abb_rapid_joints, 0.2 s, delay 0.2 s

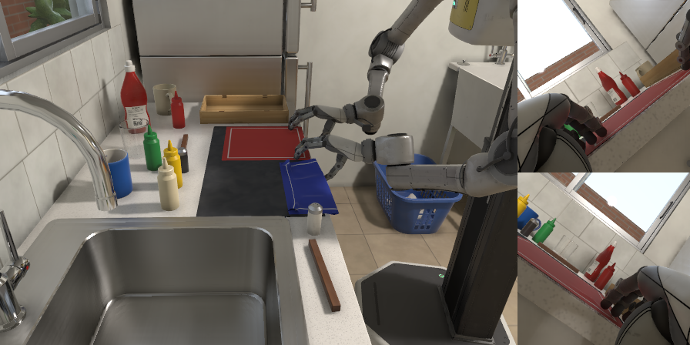R joints 26 33 -91 91 -59 -69 118, 506 -57 890, 64 12 -76, 75 14 65, 88, tips 10 -1 134, 25 104 135, 6 104 135, -12 104 132. L joints -2 36 -59 97 -78 -49 113, 464 151 891, 64 -7 -76, -76 8 -65, 88, tips 10 0 133, 25 -104 135, 6 -104 135, -12 -103 132. Torso joints 924. Base. Camera 431 1155 1400, 16 -87 -47, -98 -18 0
T_ROB_R: MoveAbsJ [25.8,33.3,-90.7,91.4,-59.1,-69.2,118.2], vmax, fine, tool0;
T_ROB_R: g_MoveTo 88.4;
T_ROB_R: Set_thumb [10.2,-0.8,133.5];
T_ROB_R: Set_index [25.2,103.9,135.0];
T_ROB_R: Set_middle [6.3,103.7,134.8];
T_ROB_R: Set_ring [-11.6,103.7,131.6];
T_ROB_L: MoveAbsJ [-2.3,36.4,-58.7,96.6,-77.9,-48.7,113.1], vmax, fine, tool0;
T_ROB_L: g_MoveTo 87.8;
T_ROB_L: Set_thumb [10.3,0.4,133.3];
T_ROB_L: Set_index [24.7,-103.6,135.1];
T_ROB_L: Set_middle [6.4,-103.6,135.0];
T_ROB_L: Set_ring [-11.6,-102.8,131.7];
Set_torso [923.7];
Set_base [0.0,0.0,0.0];

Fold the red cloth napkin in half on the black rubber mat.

T_ROB_R: MoveAbsJ [24.7,33.7,-91.0,92.5,-59.5,-69.8,117.7], vmax, fine, tool0;
T_ROB_R: g_MoveTo 73.4;
T_ROB_R: Set_thumb [10.6,-0.8,133.6];
T_ROB_R: Set_index [25.2,95.9,136.0];
T_ROB_R: Set_middle [6.5,96.7,135.8];
T_ROB_R: Set_ring [-11.6,103.8,131.6];
T_ROB_L: MoveAbsJ [-3.3,36.4,-59.1,97.2,-78.4,-49.0,112.8], vmax, fine, tool0;
T_ROB_L: g_MoveTo 72.8;
T_ROB_L: Set_thumb [10.5,0.4,133.3];
T_ROB_L: Set_index [24.8,-97.3,135.3];
T_ROB_L: Set_middle [6.4,-97.0,135.1];
T_ROB_L: Set_ring [-11.6,-102.9,131.7];
Set_base [0.0,0.1,0.0];
